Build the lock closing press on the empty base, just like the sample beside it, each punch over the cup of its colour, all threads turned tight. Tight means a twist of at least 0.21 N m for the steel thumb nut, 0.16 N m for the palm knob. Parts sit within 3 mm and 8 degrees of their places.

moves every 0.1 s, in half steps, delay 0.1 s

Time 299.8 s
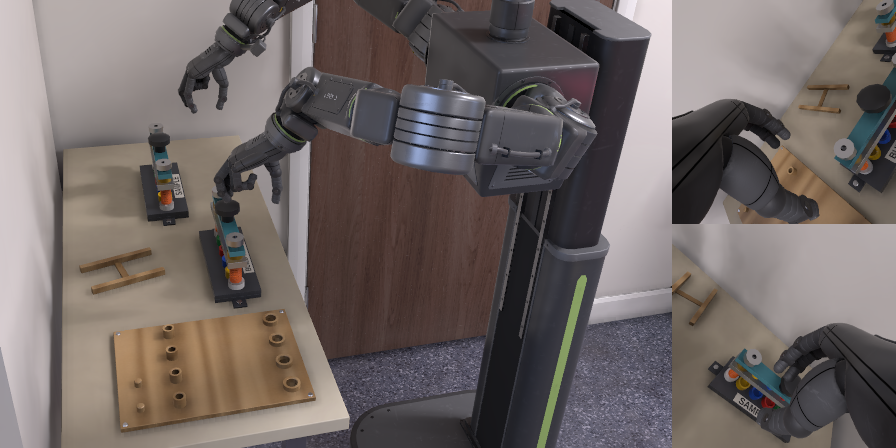C533 R447662606500600500404500473035t513515604i520563605m505563605r492534555l482533550e514614674 L476661523500600500600500492061t513497605i520424606m505424606r491466556l482467550e535598456

hold
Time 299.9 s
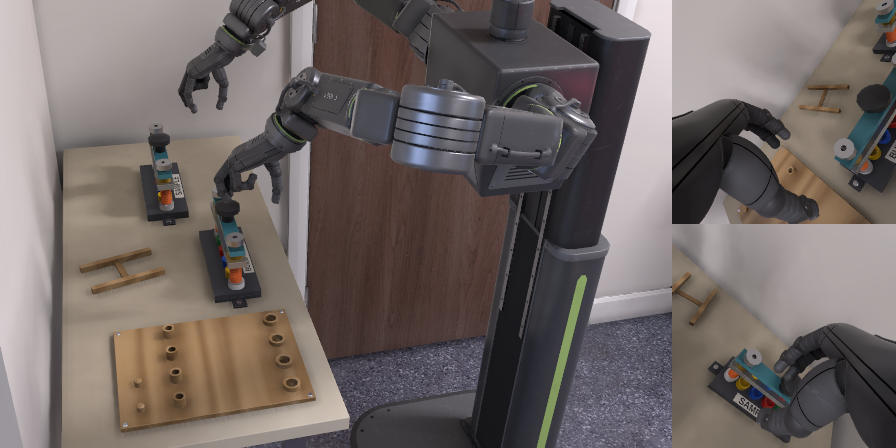C533 R447662606500600500404500473035t513515604i520563605m505563605r492534555l482533550e514614674 L476661523500600500600500492061t513497605i520424606m505424606r491466556l482467550e535598456

done
